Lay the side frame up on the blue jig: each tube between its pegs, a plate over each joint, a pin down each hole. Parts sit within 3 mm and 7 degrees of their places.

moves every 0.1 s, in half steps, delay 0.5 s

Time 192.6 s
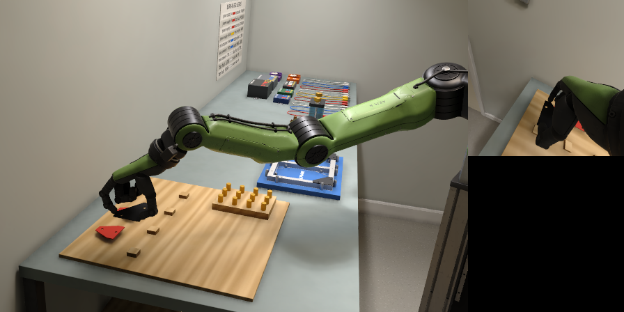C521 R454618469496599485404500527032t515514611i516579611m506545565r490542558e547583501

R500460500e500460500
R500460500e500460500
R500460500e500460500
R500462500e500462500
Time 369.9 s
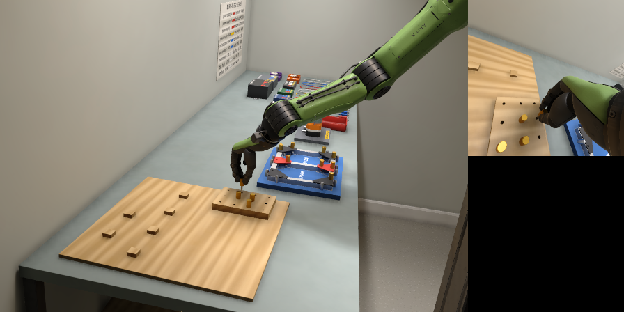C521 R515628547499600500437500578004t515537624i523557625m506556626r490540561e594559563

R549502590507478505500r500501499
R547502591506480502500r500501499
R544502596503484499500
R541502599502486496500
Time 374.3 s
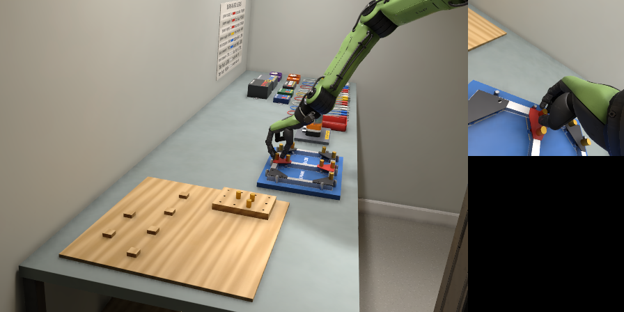C521 R545632608498600504411497546013t515533625i525561625m506560626r490543556e607523608

R499476497502502501500
R490474483501502503500
R478474458502500505500
R470480438502498510500
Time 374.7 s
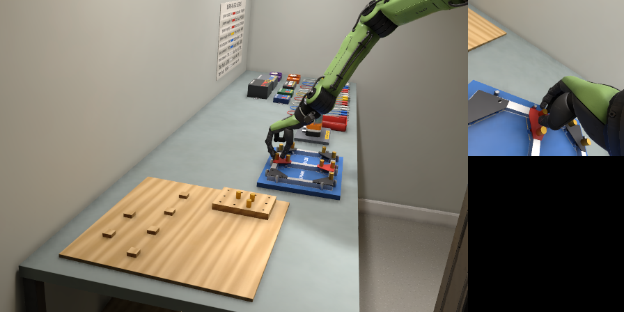C521 R545631608498600504411497546014t515532624i524561625m506562626r490540563e607523608

R467490419502500512500
R464498409502502512500
R463500407501502509500
R461500406500502506500
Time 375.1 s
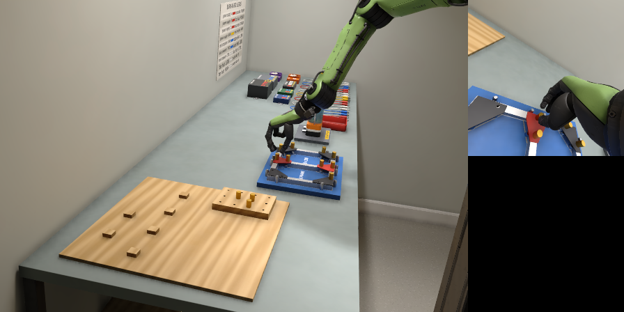C521 R544627607497600504412496547014t515532624i523562625m506562626r490540566e602517608

R459500405500504504500
R457500406499504502500
R458498409498504499500
R458498409497506497500
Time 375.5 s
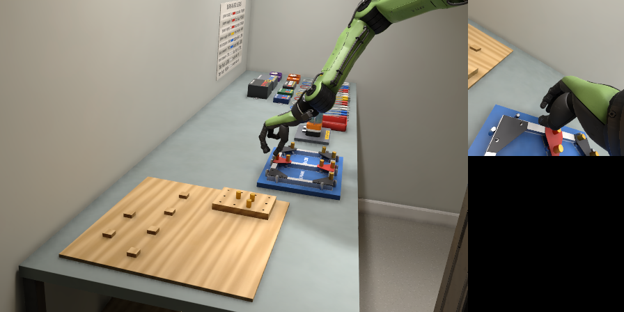C521 R537624591490599506412489547014t515532624i523562625m506562626r490540566e603523606

R458498409496506494500
R455498410497504492500
R455500410496504490500
R461504421494504489500
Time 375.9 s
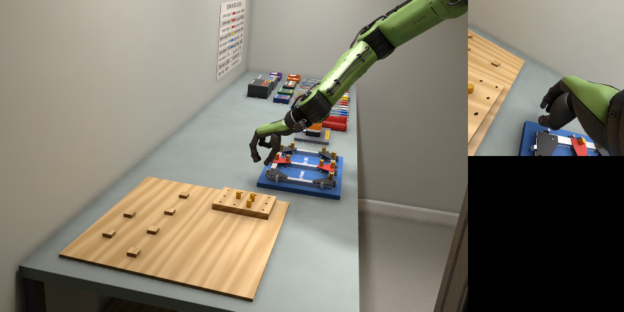C521 R528624572487599506414486549014t515532624i523562625m506562626r490540566e605540597

R471512440493504491500
R483516463494502493500
R491514479
R498508490499500497500
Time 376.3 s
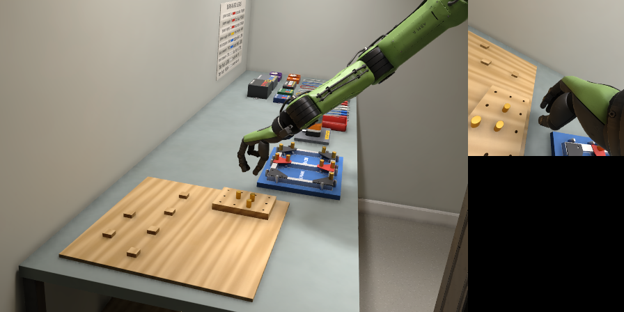C521 R519624553492600505415491552014t515532624i523562625m506562626r490540566e601554580

hold
hold
hold
hold
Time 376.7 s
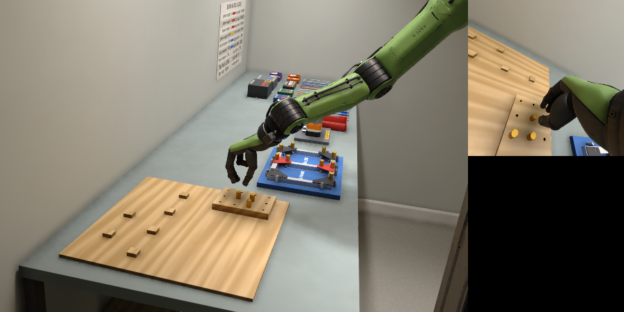C521 R513627539499600501416499555014t515532624i523562625m506562626r490540566e596559564

hold
hold
hold
R500510500500492500500
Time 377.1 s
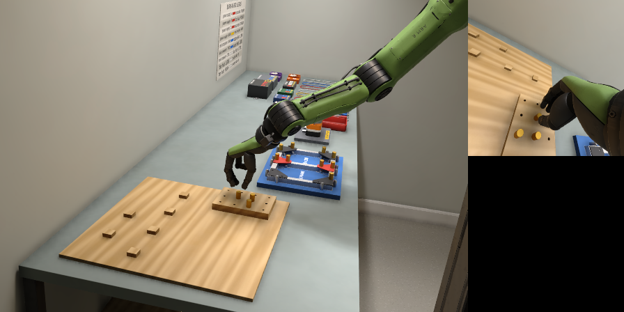C521 R513628538500600500416500555014t515532624i523562625m506562626r490540566e595560562

R500522500500486500500
R502528501500484500500
R502524501499486502500
R500516500500490500500
R501510498500494500500
R499504497
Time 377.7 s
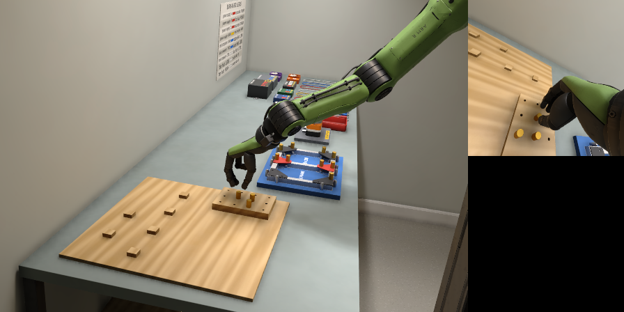C521 R513628538500600500415500553014t515532624i523562625m506562626r490540566e596560562

hold
hold
hold
Rt500505500i500496500m500494500
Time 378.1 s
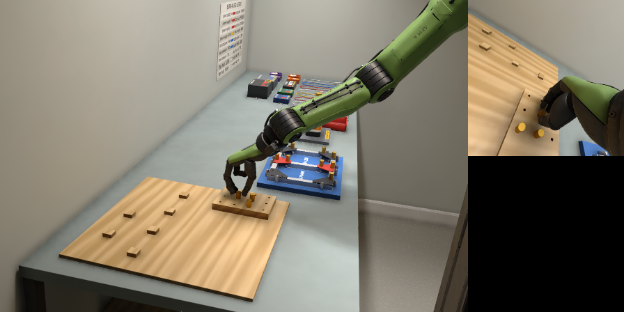C521 R513633539500600500411500545014t515532624i523562625m506562626r490540566e597561562

hold
Rt500505500i500495500m500494500
Rt500501500i500495500
Rt500502499i500498500m500498499
Rt501508498i500499499m500496498
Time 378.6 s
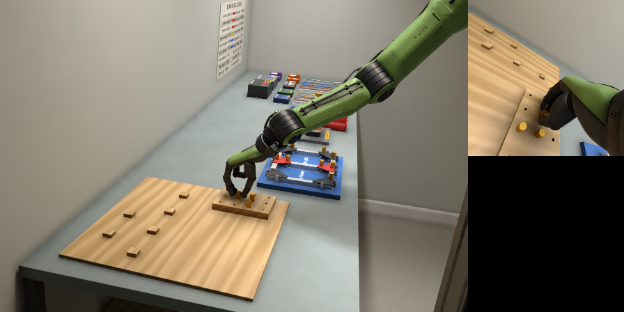C521 R513634538500600500410500544014t515532625i523562625m506561626r490540566e597561562

Rt502514495i499497498m500494497r500500497
Rt502517494i499494497m499493496
Rt501515495r500500497
Rm499493496r500500497
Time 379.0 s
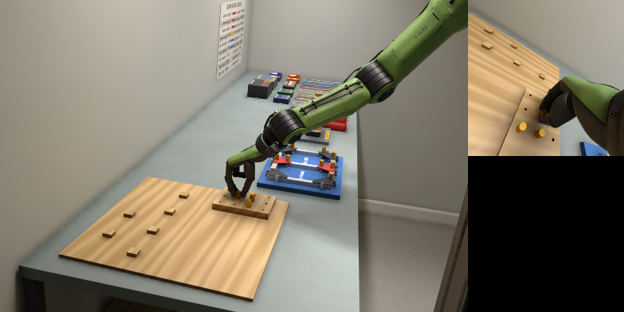C521 R513634538500600500410500544007t515535625i524557626m506556626r490540566e597561562

R500496500500502500500i498492498m500495498
R500490500500506500500i498492497r500500497
R500482500500510500500
R500478500500512500500t500512496r500501497
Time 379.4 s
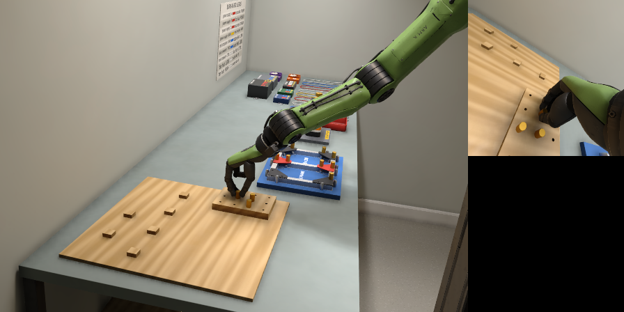C521 R513634538500600500410500544003t516538624i524558625m506555625r490540563e597561562

R500470500499514502500
R503462503501516503500
R511454520504510506500r500501498
R523448544508500512500
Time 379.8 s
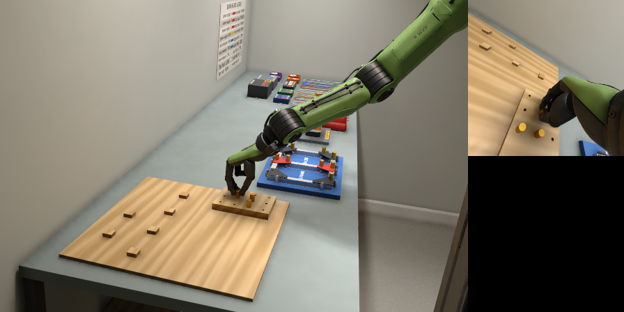C521 R513633538500600500411500546002t516539624i524558625m506554625r490540560e597561562

R538458566509490515500
R548478578507486514500
R552496584504486510500
R551502586503486508500
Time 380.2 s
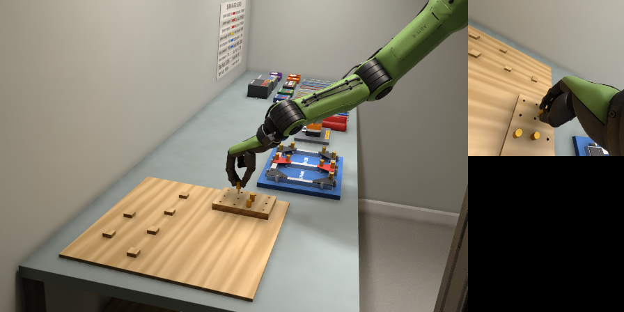C521 R513626539499600500417499555003t515538624i524558625m506554625r490541557e596560564

R549500585503486503500
R546496586500486500500
R544502586500486496500
R544514586498488488500
